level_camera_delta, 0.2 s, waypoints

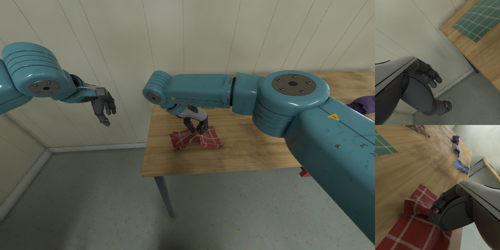R 27 378 348, 0 100 0, 99 0 10, 0, tips 17 42 122, 23 57 125, 4 57 124. L -260 296 337, 1 100 0, 15 0 -99, 43, tips 15 -18 125, 22 -76 125, 4 -76 126. Base. Head 0 45. Camera 1228, 0 71 71, 100 0 0

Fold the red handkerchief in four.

R502480501500501500501t503530483i496477489m501489495 L500500500500500500501t500500500i500501500m500500500 B500500500
